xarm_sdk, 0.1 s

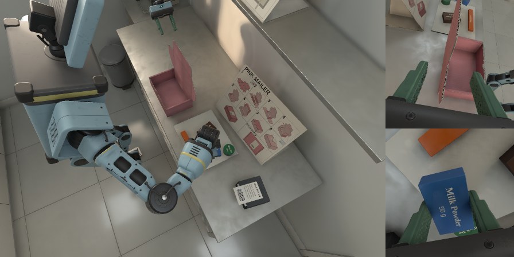R 475 -400 72, 13 -4 -99, 33 94 0, 50. L 531 209 304, -3 -81 -58, -100 2 2, 60. Base. Camera 235 -677 1071, 19 39 -90, 90 -44 0
right.set_servo_cartesian([474.5, -400.5, 72.1, 179.9, 7.7, 160.8])
right.set_gripper_position(389)
left.set_servo_cartesian([531.1, 209.1, 303.8, 177.9, -54.3, -89.3])
left.set_gripper_position(467)
base.move(0.0, 0.0, 0.0)

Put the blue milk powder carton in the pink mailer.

right.set_servo_cartesian([453.3, -367.2, 96.6, 179.8, 7.2, 163.2])
right.set_gripper_position(312)
left.set_servo_cartesian([531.0, 209.3, 303.4, 177.9, -54.3, -89.3])
base.move(-0.2, 0.1, 0.0)
